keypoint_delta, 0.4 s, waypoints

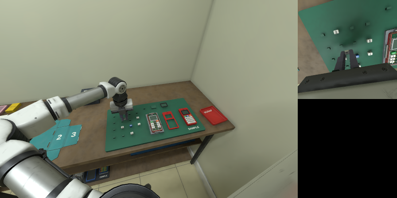R -140 507 418, 0 100 0, 97 0 23, 14. Base. Camera 568, 0 66 76, 100 0 0

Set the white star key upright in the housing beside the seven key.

R612494460504500501495500499
